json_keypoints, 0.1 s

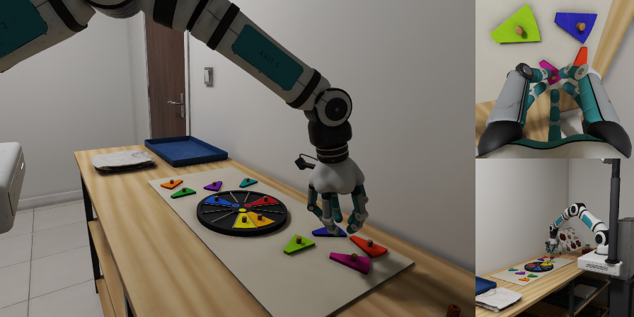R 729 -277 89, 23 -9 -97, 55 -81 21, 31, tips 0 -24 147, 23 -7 147, 14 19 147, -14 19 147, -23 -7 147. Base. Camera 244 -625 386, 52 81 -28, 85 -53 3
{"arm": {"points": [701.4, -266.2, 205.6, 715.1, -256.5, 84.1, 743.2, -298.0, 94.8], "thumb": [0.0, -23.7, 146.6], "index": [22.8, -7.4, 146.8], "middle": [13.9, 19.2, 146.8], "ring": [-13.6, 19.0, 146.7], "little": [-22.8, -7.2, 147.0]}, "base": [0.0, 0.0, 0.000]}

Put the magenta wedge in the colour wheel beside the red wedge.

{"arm": {"points": [722.2, -291.2, 199.1, 720.6, -275.8, 77.3, 750.4, -317.2, 82.5], "index": [22.9, -7.4, 146.8], "middle": [13.7, 19.2, 146.8], "ring": [-13.7, 19.1, 146.6], "little": [-23.0, -7.2, 146.9]}, "base": [-0.1, 0.0, 0.000]}
